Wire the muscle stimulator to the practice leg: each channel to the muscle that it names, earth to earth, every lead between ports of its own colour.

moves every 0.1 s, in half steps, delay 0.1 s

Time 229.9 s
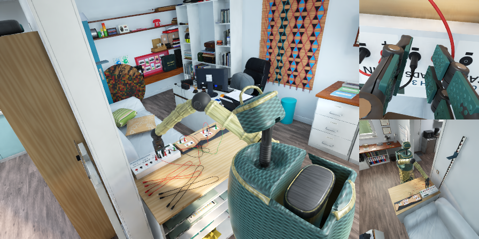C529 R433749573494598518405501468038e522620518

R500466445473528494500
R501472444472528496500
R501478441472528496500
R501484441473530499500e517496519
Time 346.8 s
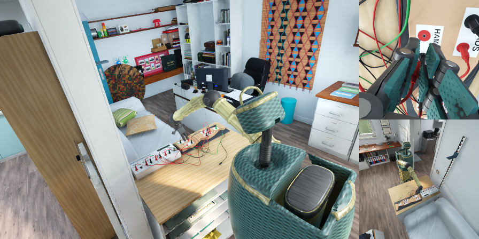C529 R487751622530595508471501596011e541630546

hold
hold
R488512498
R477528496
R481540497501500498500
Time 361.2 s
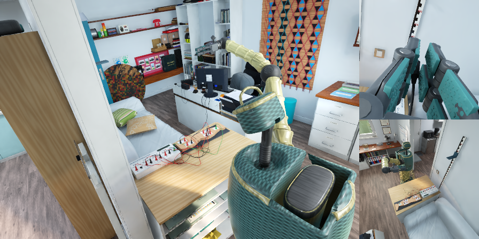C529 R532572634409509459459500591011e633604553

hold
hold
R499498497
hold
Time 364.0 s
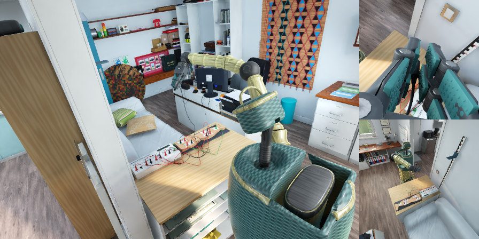C529 R482615583458563435416500554011e598592542

R435582460520478488500
R434582462520478488500
R433582463521478491500
R432584465523478492500
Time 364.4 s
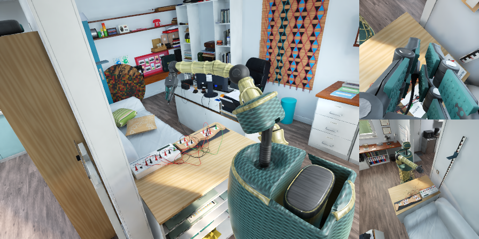C529 R468633574475575439408501539011e581593539

R433584468523478492500
R434584470522478494500e427522483
R435586473523478495500
R436586476523480496500
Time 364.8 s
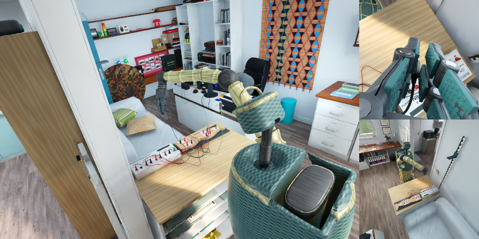C529 R453652568489585449403501522011e564597534

R435584478523480496500
R434584479524478497500
R433588481523478499500
R434588484525478500500
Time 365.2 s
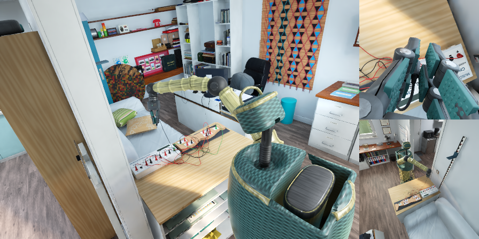C529 R439670563499593463400501506011e548603529

R433586488524478502500
R433586488524478502500
R434586491524478502500e440546476
R435586494523478504500
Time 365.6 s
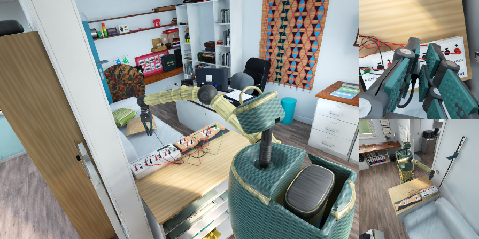C529 R425689561504598480401502489011e532612523

R434586496524480506500
R435586498524480506500
R435586498524478506500
R436590499523478508500
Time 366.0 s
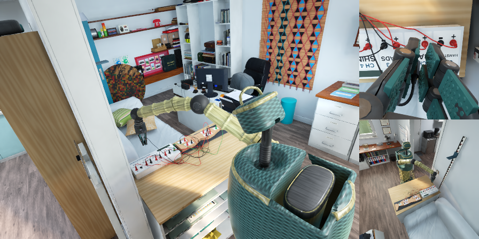C529 R410708560503600497404502473011e519624517

R438592500522478510500
R444592501524478511500
R450594500523478513500e471542486
R464590494521478512500e487530499
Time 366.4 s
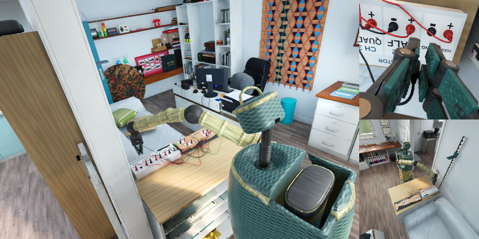C529 R398729560496599513409502458011e509636512

R482580490520480513500e497508505
R497556489515484510500e506494506
R505530491510490508500e508492514
R505512496
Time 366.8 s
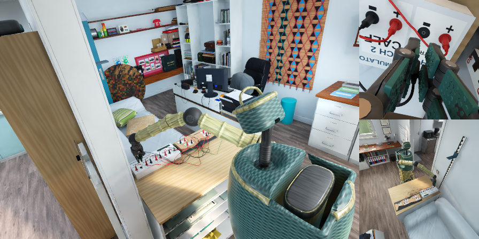C529 R394744557487596525416502446011e507640512

R502504501
R500500500500500500500
hold
hold
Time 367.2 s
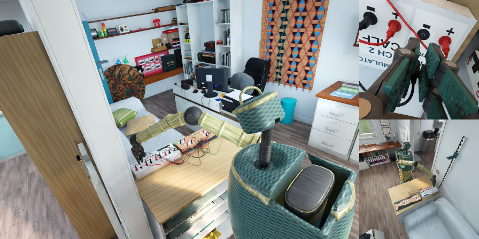C529 R394745557485596525417502445011e508639513

R501502498
R501508498
R502508496
R501508498
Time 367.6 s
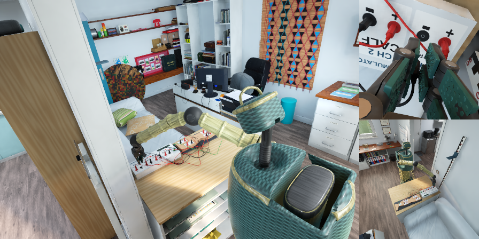C529 R394746557485596525417502445011e508639513

R501518498
R500534500
R500538500
R500530500
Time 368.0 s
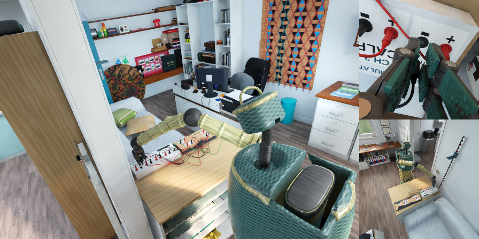C529 R394751557485596525417502445011e507642513

R503516495
R504506489
R506500485e504490500
R505500487e508492507
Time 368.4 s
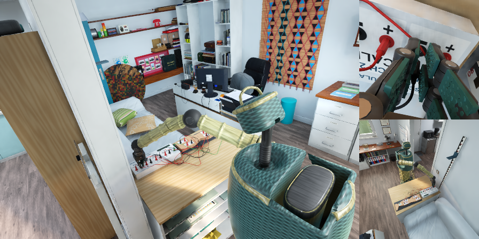C529 R395755555485596526417502445011e506643513

R504500493e506496506
R501500498500500500500e503500504
hold
hold
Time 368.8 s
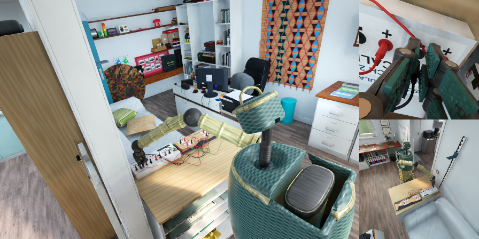C529 R396755554485595526417502445011e507642514

hold
hold
R500500500
R502500501
hold
R500500500
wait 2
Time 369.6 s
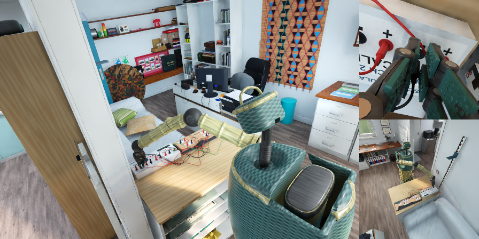C529 R396755554485595526417502445011e507642514

R501502498
R501504498502500501500
R500506500
R499508502
R501510503
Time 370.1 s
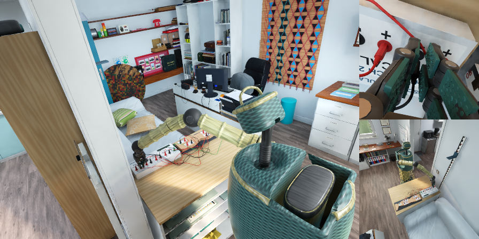C529 R396756554485595526417502445011e507642513

R502510501498500499500
R502508501
hold
hold
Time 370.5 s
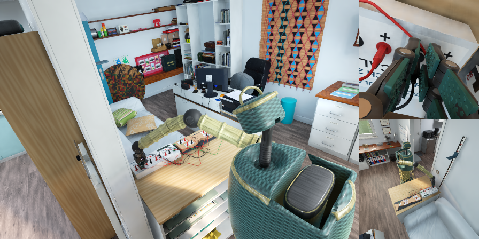C529 R396757554485595526417501445011e507643514

R500526500
R502544501
R502544501
R502540501
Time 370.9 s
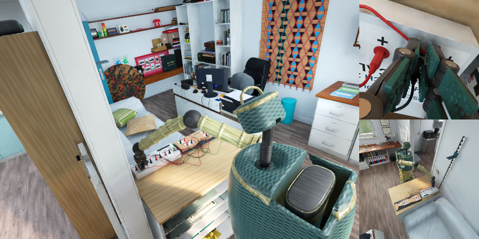C529 R396759554483595527416501445011e506645513

hold
R500534500
R500516500
R500500500
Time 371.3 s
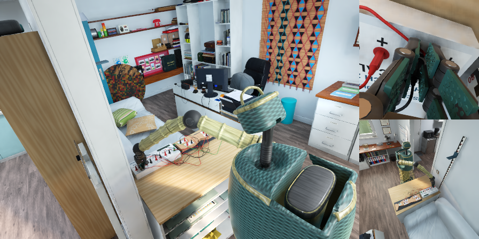C529 R396760554483595528417501445011e505645513

R500494500
R502492501
hold
hold
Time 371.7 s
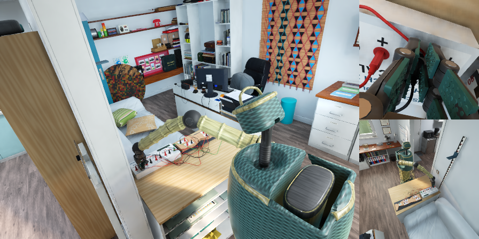C529 R396760554485596525417502445011e506645514

R500494500500500500513
hold
hold
hold
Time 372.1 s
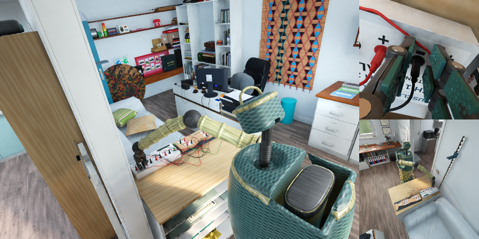C529 R396759554485596525417501445024e506645514

R501502498
hold
hold
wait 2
R502482496
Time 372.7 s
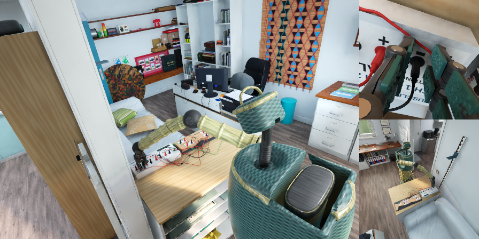C529 R396759554485596525417502445024e506645514

R504462493
R509436489e518454496
R515418485e526438494
R519408483e531430490
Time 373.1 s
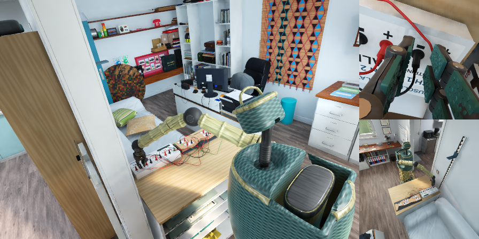C529 R397752553485596525417502445024e508639513

R522408480500500500540e533430491
R528410481500500500540
R535412483500500500540
R545418481499500497530
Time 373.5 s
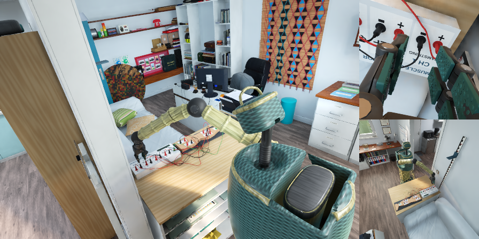C529 R401732549484595526417501445050e516623511

R552424481
R555438483
R553454486e550444496
R540470490e537462500
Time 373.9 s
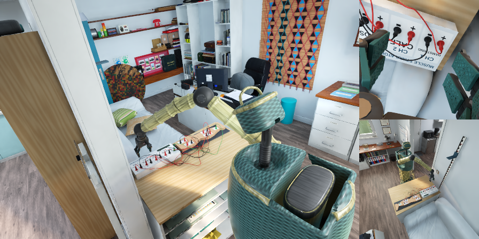C529 R412716545485595526417502445080e526607507

R526484494e522478501
R511496497
hold
R500500500
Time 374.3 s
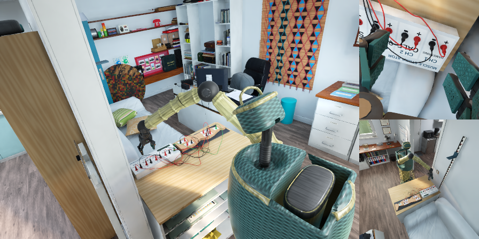C529 R418711544485596525417502445080e532601507

hold
hold
hold
hold
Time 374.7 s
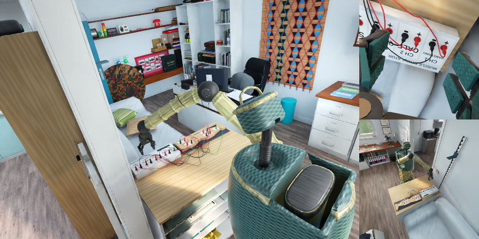C529 R418711544486596525417502445080e532601507

hold
hold
hold
hold
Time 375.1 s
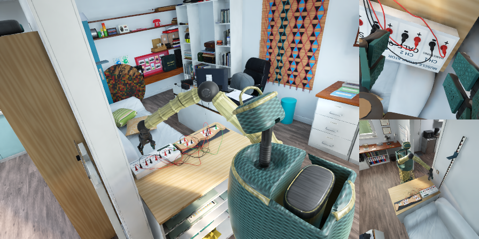C529 R418711544486596525417502445080e532601507

done
